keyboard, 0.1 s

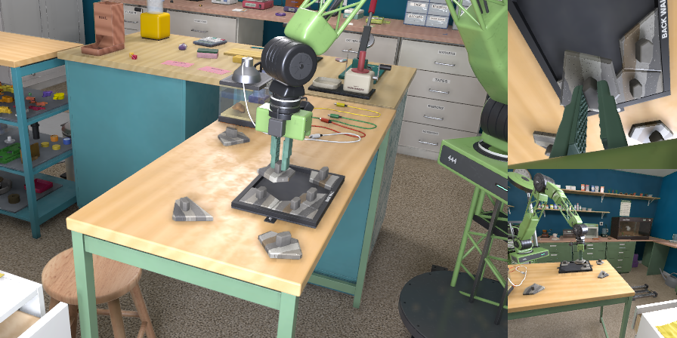R 85 481 1077, 0 100 0, 90 0 -44, 14. Base. Camera 554, 2 41 91, 100 -6 0

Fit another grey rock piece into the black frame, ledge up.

> d4 f6 w1 e1 x6
